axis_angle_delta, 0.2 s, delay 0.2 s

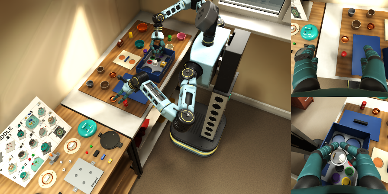R 391 -10 161, -25 65 -72, 94 35 0, 0, tips 19 -8 131, 19 8 131, -19 26 132, -19 -30 132. L 403 417 211, 61 5 -79, 9 -100 0, 112, tips 19 66 131, 19 -66 131, -19 -66 131, -19 66 131. Base. Camera -178 1031 1316, 32 -47 -82, -88 -47 -7

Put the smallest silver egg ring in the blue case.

right position: -4.0 9.2 -0.6; rotation: 0.06 0.02 1.00 12.2; gripper: 0.0; thumb: 0.0 0.1 0.1; index: 0.0 0.0 0.0; middle: 0.0 -0.5 -0.1; ring: 0.0 0.4 -0.1
left position: 0.0 0.0 0.0; rotation: -0.70 -0.43 -0.57 0.1
base: 0.0 0.0 0.0
